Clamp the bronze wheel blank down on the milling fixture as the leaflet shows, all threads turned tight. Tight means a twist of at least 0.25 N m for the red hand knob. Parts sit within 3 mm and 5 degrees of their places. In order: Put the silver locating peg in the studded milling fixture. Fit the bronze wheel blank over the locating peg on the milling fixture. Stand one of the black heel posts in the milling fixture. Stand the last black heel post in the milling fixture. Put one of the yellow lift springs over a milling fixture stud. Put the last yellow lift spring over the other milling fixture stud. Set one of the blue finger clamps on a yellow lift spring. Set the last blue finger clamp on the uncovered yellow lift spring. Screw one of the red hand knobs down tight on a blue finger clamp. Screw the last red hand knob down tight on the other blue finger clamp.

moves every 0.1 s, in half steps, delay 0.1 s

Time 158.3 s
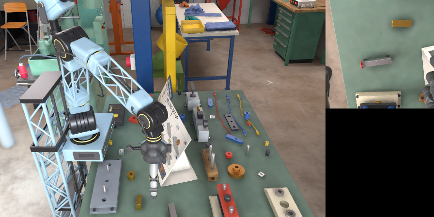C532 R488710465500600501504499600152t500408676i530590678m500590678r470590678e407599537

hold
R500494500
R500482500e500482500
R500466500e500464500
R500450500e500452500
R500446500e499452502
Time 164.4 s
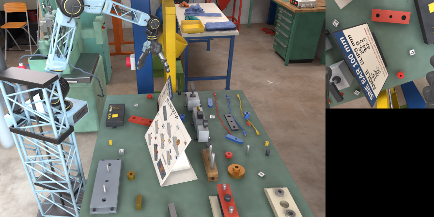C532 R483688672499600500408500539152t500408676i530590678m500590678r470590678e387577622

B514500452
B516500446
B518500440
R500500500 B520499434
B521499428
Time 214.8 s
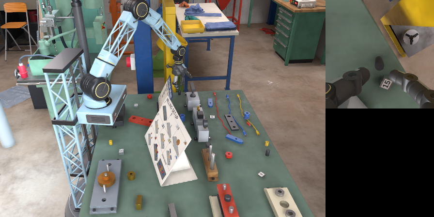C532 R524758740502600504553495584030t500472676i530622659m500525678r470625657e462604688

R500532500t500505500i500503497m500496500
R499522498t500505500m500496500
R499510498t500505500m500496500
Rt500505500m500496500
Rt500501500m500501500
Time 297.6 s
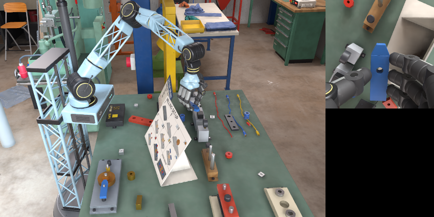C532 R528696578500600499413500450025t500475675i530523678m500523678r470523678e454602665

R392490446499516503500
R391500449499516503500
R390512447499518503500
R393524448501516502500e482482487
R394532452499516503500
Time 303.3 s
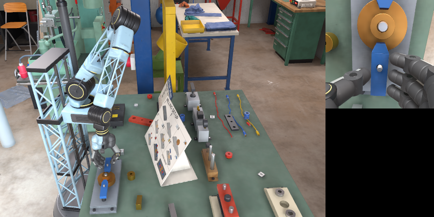C532 R423752535500600499400500494029t500472676i530525678m500525678r470525678e452597609

R500482500
R500494500501500502500m500504500
hold
Rt500499500
hold
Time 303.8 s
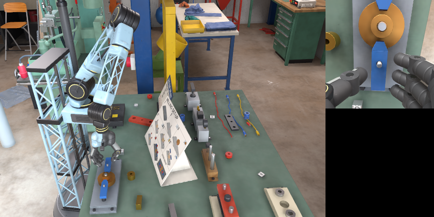C532 R423749535499600499400499494040t500467676i530531678m500531678r470531678e452597611

Rt500496501i500505501m500503501r500505501
Rt500482505i500521503m500517504r500521503
Rt500461506i500563497m500537505r500553501
Rt500448500i500577486m500546501r500578485
Rt500456496i500563481m500542496r500570476
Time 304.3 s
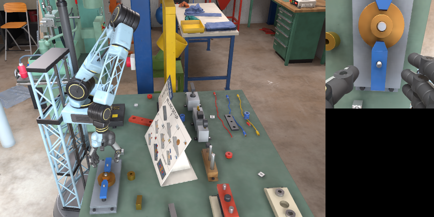C532 R423749535499600499400499494121t500427682i530598674m500571683r470595676e452597611

Ri500537480m500527495r500542478
hold
Rt500494497i500508493r500507494
Rt500497498i500504496
R509490501500496500500t500501499m500496500
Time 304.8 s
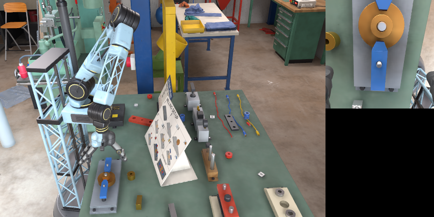C532 R423749535499600499400499494152t500409676i530622660m500591678r470624658e452597611

R527476503500488500500t500506500m500493500
R548458503500478500500t500509500m500490500
R566442505500470500500t500510499m500490499
R579432507500462500500t500509499m500490499
R588426508501458497500t500508499m500490499
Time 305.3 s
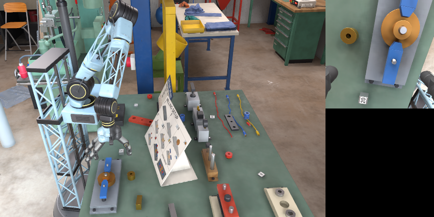C532 R436738536499600498403499474133t500420676i530620661m500576678r470625657e448592623

R591426509501456497500t500507500m500490500
R593426508502454499500t500507500m500489500
R595428509502452499500t500507500m500489500e472484538
R598430510502450499500t500507500m500488500e474486527
R598432510501446497500t500508500m500489500e473486519
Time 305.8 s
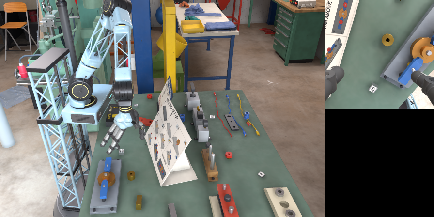C532 R459720539500600499421500438106t500430676i530620661m500560678r470625657e440587634

R598432510499444498500t500508500m500488500e476486509
R600436510499442498500t500509500m500488500e482490503
R602440511501442497500t500509500m500488500
R603446513501438497500t500509500m500488500
R606448514499436498500t500509500m500490500
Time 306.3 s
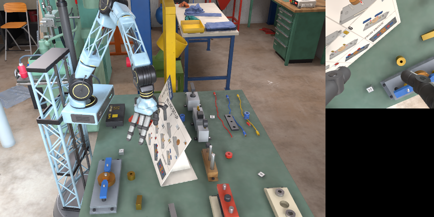C532 R484705541501600500461500408078t500441676i530620661m500543678r470625657e436585635

R609454517499436498500t500509500m500495500
R611460516499436498500t500509500m500497500
R611470516499434498500t500510500e533518485
R613476517499432498500t500511500e541524485
R617488520499432498500t500501500m500497500e547528482
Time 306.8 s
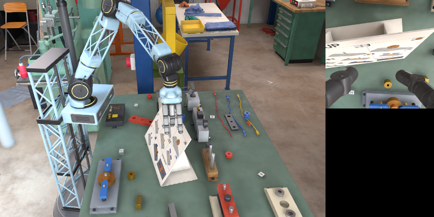C532 R515695546502600500524500403057t500456676i530620661m500537678r470625657e442588632

R617500520499434498500t500505499i500502498m500490498r500496503e550532479
R617512520499436496500t500503499i500505496m500499500r500499500e554538478
R615524521499436496500t500505500m500502501r500501499e555542477
R610538521499438496500t500501500m500502501r500502498e557546476
R604550521499440496500t500503500i500504496m500503500e559550476
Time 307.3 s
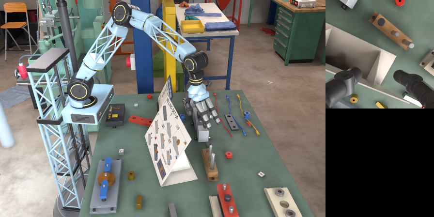C532 R540699551503600501568499427052t500459676i530622659m500534678r470624657e456598626

R599562520499442496500
R593572521499444496500r500501500
R588580518499446496500i500504496
R582586518499448496500i500503497
R575590519497450497500
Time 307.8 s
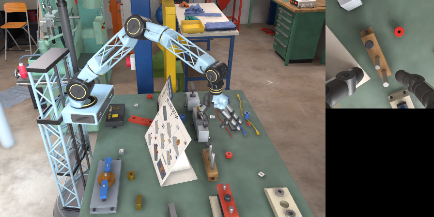C532 R565719557503600502596497472052t500461676i530621660m500536678r470625656e471613620

R571596518497454497500
R566600516499456496500
R561604514499458496500i500503497e547570482
R554602512499460496500e544570486
R547598512497464497500
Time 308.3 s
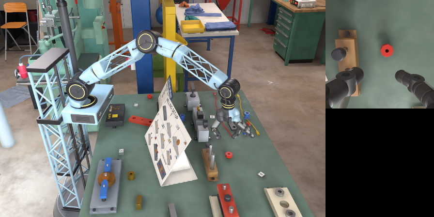C532 R579741560504600502600496507052t500461676i530620661m500536678r470625657e483631615

R535586508499470496500i500503497
R521568505499480496500
R509544501499490496500i500503497
Ri500503497
Ri500506494
